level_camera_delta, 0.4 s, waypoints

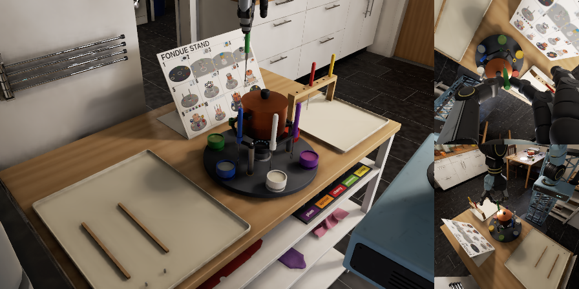R 81 303 995, 1 100 5, 23 -5 97, 7, tips 0 -16 175, 30 97 176, 0 14 177, -30 98 175. Camera 727, 0 57 82, 100 0 0

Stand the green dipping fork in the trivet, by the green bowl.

R469557491500510500493t500519491i500499500m500471485r500497501
